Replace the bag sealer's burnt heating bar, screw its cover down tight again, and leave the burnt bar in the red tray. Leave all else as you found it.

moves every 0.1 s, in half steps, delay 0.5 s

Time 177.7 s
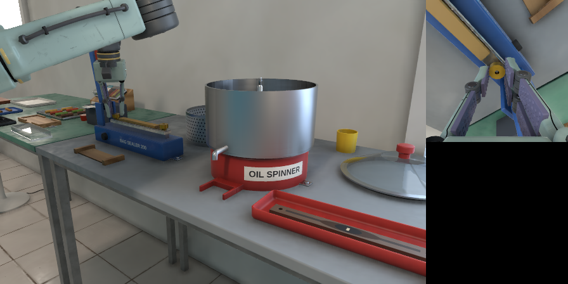C517 R424548497500599512400500493022e470485411

R500502503500382500500
R500500503500384500500e494528521
R500500503500382500500
R501500502500390500469e488518523
R500502500500426500500
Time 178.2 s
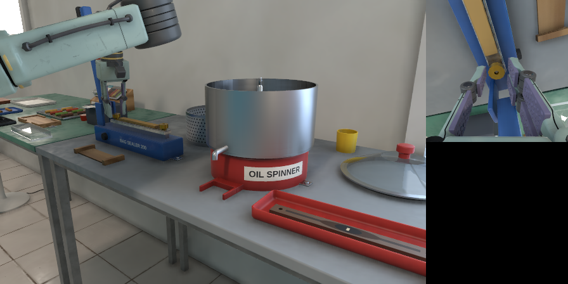C517 R424548496493599509422500437031e471490411

R500500500502476499500
R500500500502538499500
R499500498500590500500e510484481
R499500498500614500500
R499500498500618500500e506468479
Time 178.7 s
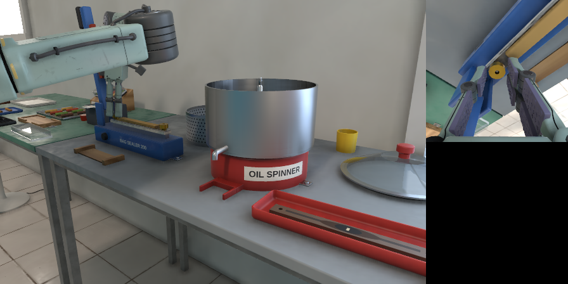C517 R425548497488599498512500401028e470497416

R499500498500620500500
R499500498500618500500e497462487
R497500500500622500500
R497500500500612500500e487460498
R497500500501572502500
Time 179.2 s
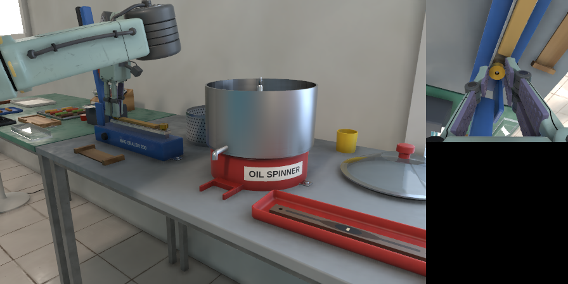C517 R425548497490599505455500411022e471495414

R497500500501526502500
hold
hold
R500498500500450500510e504514502
R500498500500404500509
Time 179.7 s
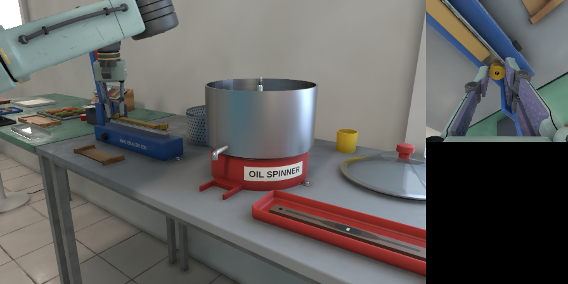C517 R424548496499599511400500493022e470485411

R501500502500384500500e511540504
R501502502500382500500
R500500503500384500500e500534516
R500500503500384500500
R501500502500384500500e491522521
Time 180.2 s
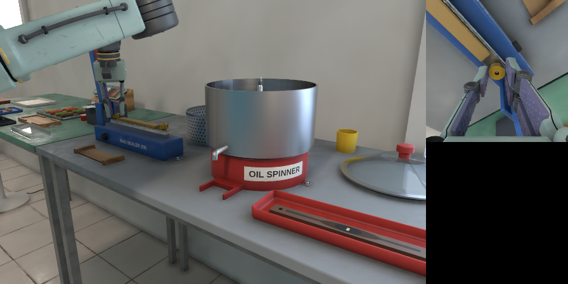C517 R424548496498599511403500476027e470485411

R501500502500390500469
R500500503500426500500
R500500500500474500500
R500500500502538499500e505488490
R500500500502590499500
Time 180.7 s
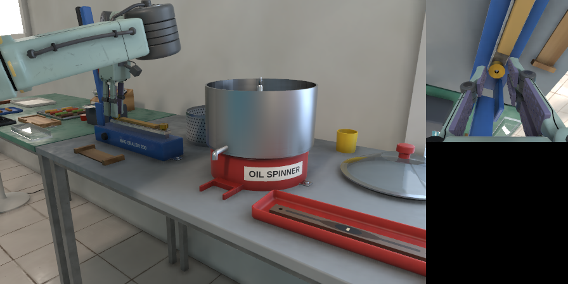C517 R424548497489599503474500403031e471495414

R499500498500616500500e510472475
R500500497500620500500
R499500498500618500500e501466483
R499500498500620500500
R497500497500616500500e492460491
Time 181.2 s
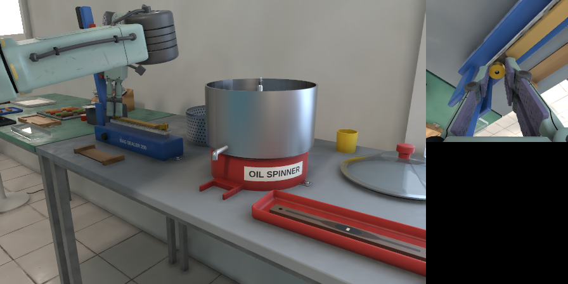C517 R424548497489599500497500400023e470498416

R497500497498610501500
R497500497498570501500e490474501
R497500497498518501510
R499500498498458501509
R499498498498410501500e511532501
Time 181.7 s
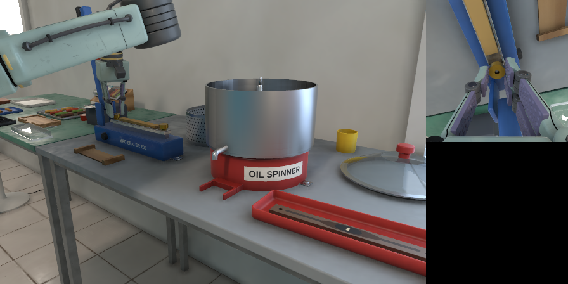C517 R424548497495599511410500457022e471490412

R500498500498386501500
R500500500500384500500e507536508
R500500500500382500500
R501500502500384500500e496526517
R501500502500384500500
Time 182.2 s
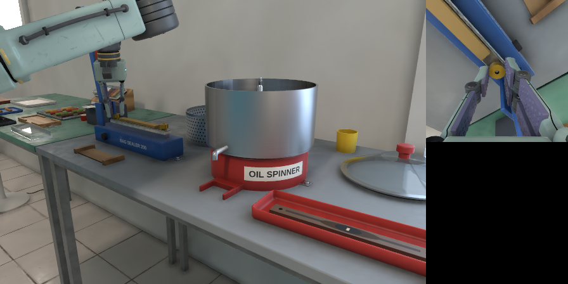C517 R424548497497599511403500475022e470486411

R500500503500394500469e488520523
R498502501500428500500
R500500500500476500500
R500500500500538500500
R500500497500590500500e510482481
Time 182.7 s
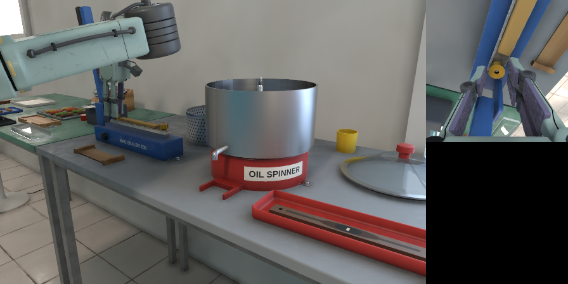C517 R425548497489599503475500403031e471495414

R500500497500614500500
R500500497500618500500e506468479
R499500496500620500500
R497500497498620501500e495460488
R497500497498618501500
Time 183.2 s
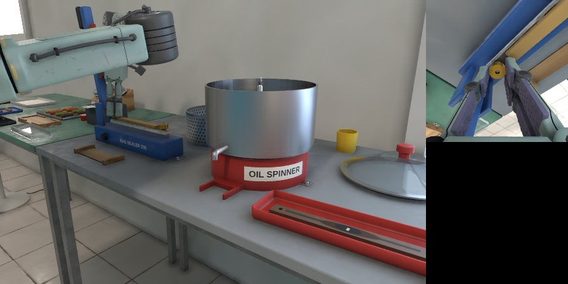C517 R424548497488599500497500400023e470498416

R497500497498612501500e486460499
R497500497498574501500
R497500497498520501510
R497498497498458501508
R500498500500410500500e511530501
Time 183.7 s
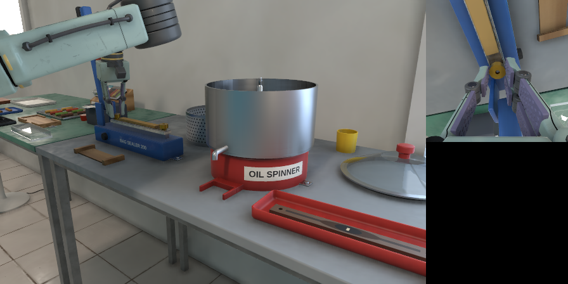C517 R425548497495599511410500456022e471490411

R503500503500386500500
R501500502500384500500e507534508
R501502502500384500500
R501500502500382500500e494528521
R500502503500382500500
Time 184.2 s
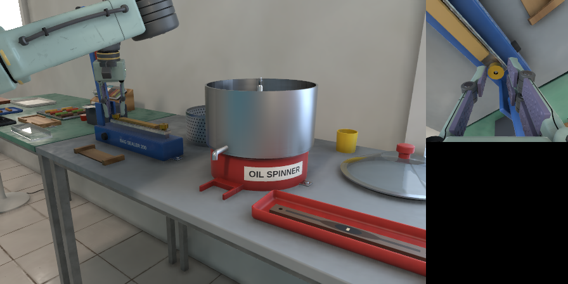C517 R424548496497599511403500475031e470486411

R500500503502390499469e488520523
R498502501502426499500
R500500500500476500500
R500500500500540500500e503490492
R500500497500590500500
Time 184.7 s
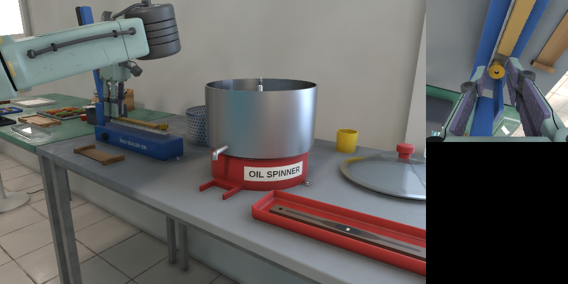C517 R425548497489599503475500403031e471495414

R500500497500612500500e510476478
R500500497500618500500e506466479
R497500497500620500500
R497500497498620501500e497462487
R497500497498620501500
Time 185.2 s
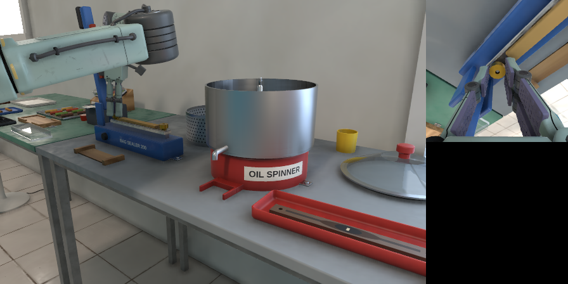C517 R424548497489599501496500400022e470497416

R497500497498612501500e486460499
R497500497498572501500
R497500497498526501500
hold
hold
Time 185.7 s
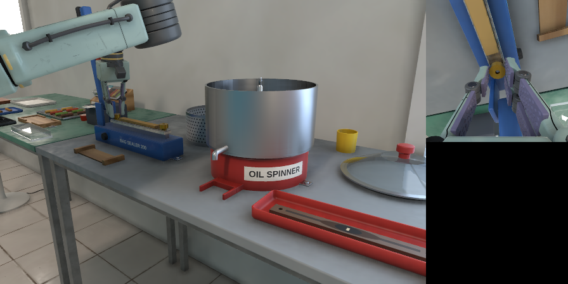C517 R425548497495599511410500456022e471490411

R499500498498452501510
R499500498498404501509e513536502
R500500500500384500500
R501500502500382500500e505534509
R503500503500384500500
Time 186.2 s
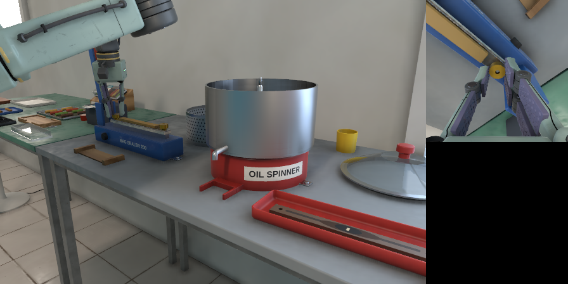C517 R424548497500599512400500498022e469484411

R500500503500384500500e494528521
R500500503500384500500
R500500503500392500469e487516525
R498502501500428500500
R500500500502474499500
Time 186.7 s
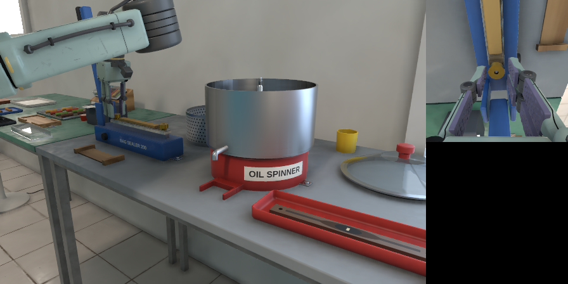C517 R424548497491599507438500422031e472492412

R500500497502538499500
R502500499500590500500e510484481
R500500497500616500500
R500500497500618500500e506468479
R500498497500622500500
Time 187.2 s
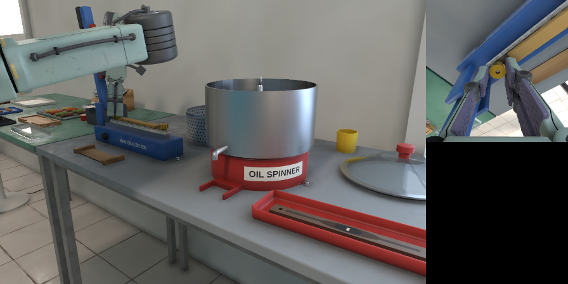C517 R424548497488599498517500402023e469498417

R497498497498618501500e497462487
R497498497498620501500
R497500497498612501500e486460499
R496500498500574500500
R497500500500522500510
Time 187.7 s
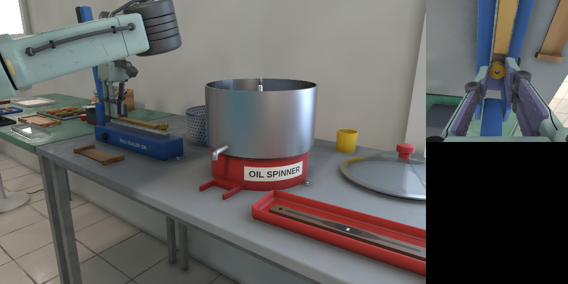C517 R424548497491599508437500422022e471493413

R498498501498464501508
R500498503498420501500e511528501
R501500502501402502500
R503502500501406502469e508530503
R503502500500434500500
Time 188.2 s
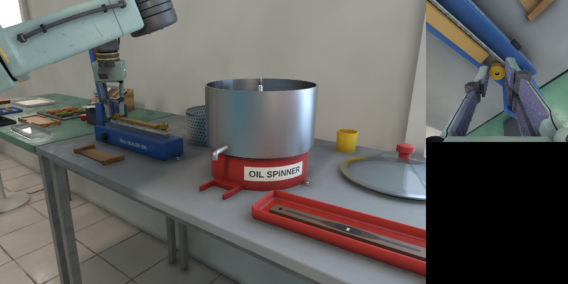C517 R424548496500599511400501496022e469484411

R498500501500478500500
R497500500500536500500
R497500500500582500500e495472494
R497500497500604500500
R496500498500600500500e486462499
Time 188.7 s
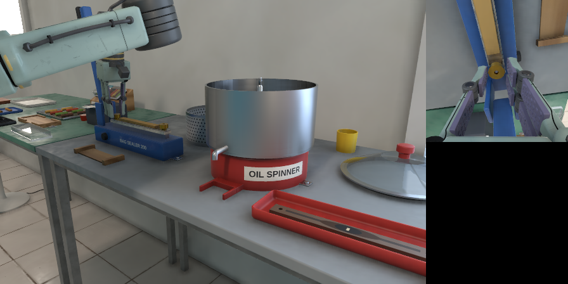C517 R425548497492599508426500433024e472491411

R496500498500564500500
R497498500500528500500
hold
hold
R498498501501464502510
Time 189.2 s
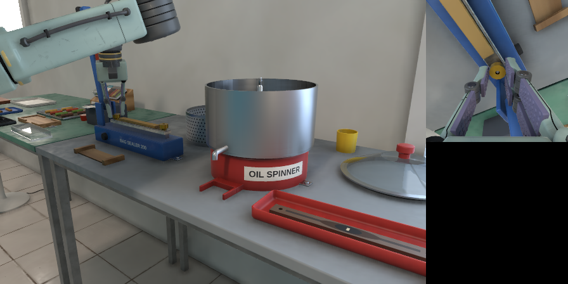C517 R425548497498599511403500478023e471487411

R498498501500426503509
R498500501498408501500e510530502
R501502502500406500500
R501500502502408499500e504526507
R501500502500408500500
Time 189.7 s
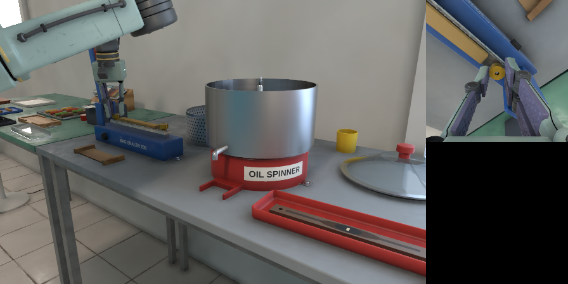C517 R424548496500599511400501494023e469484411

R501500502500406500500e498524513
R501502502500414500469
R501500502500440500500
R498500501500478500500
R500500500502530499500e502488493
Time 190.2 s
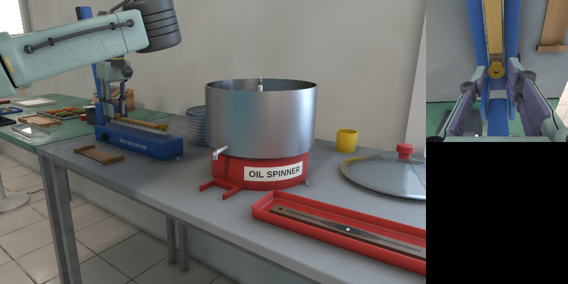C517 R424548497491599507438500421031e472492412

R499500498500572500500
R497500497500592500500e504472483
R497500497500598500500
R496500498500598500500e498468489
R494500500500600503500
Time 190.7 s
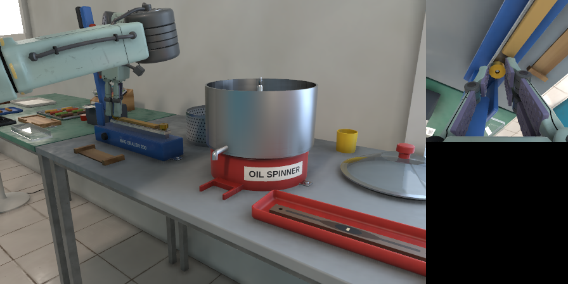C517 R424548497489599502481500402023e471497415

R494500500500600503500e490468498
R496500498498594501500
R496500498498558501500
hold
hold
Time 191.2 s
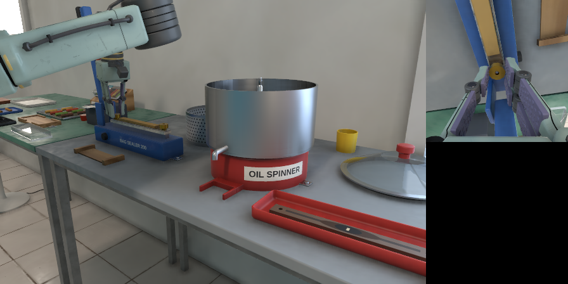C517 R425548496495599510415501447023e471490411

R497500500501502502500
hold
hold
R497500500500500500511
hold
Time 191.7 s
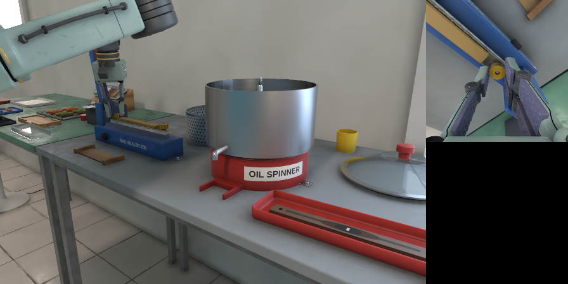C517 R424548496500599511400500497022e469485411

R497500500
hold
R500496500
R500480500e502502499
R505462496e505506496
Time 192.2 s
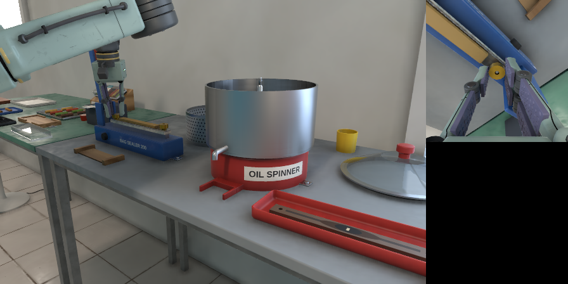C517 R424548496500599512400501497026e470485411

R524452479e516500476
R546450458498500501500e525488452
R548446436496502501500e525476439
R539442422490500501537e519470436
R525442418486500499500
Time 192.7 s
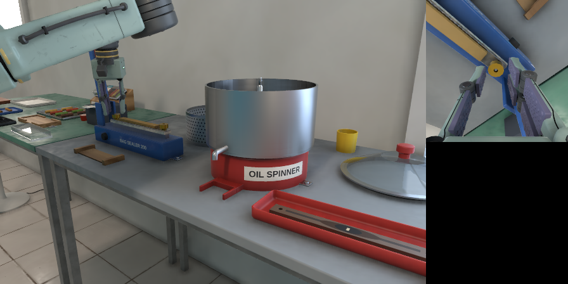C517 R424545496500599512400500497033e470485411

R511448424486500499500
R503460442489500499500
R502474462492500499500
R501488483494500500500
R500498494
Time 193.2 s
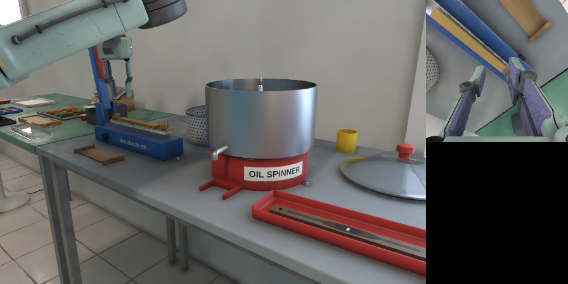C517 R434531481499600507400500497035e475481399

hold
hold
R500500500
hold
hold
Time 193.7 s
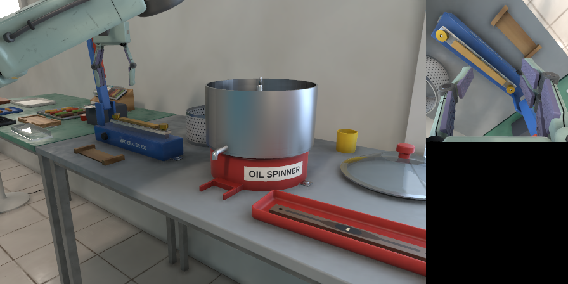C517 R435523470500600501400500498070e476476391

hold
hold
hold
hold
hold
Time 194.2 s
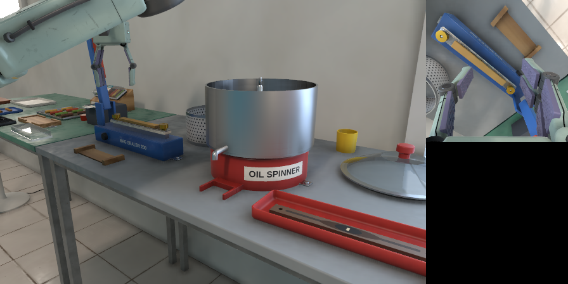C517 R435523470500600500400500498070e476476391

hold
hold
hold
hold
hold
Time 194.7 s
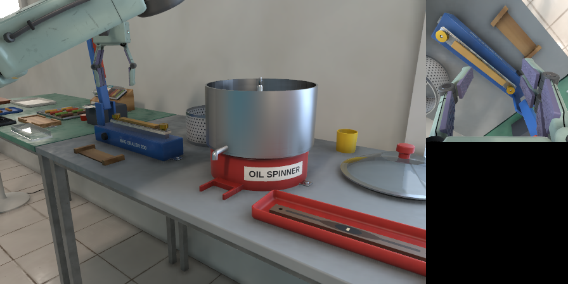C517 R435523470500600500400500498070e476476391

done
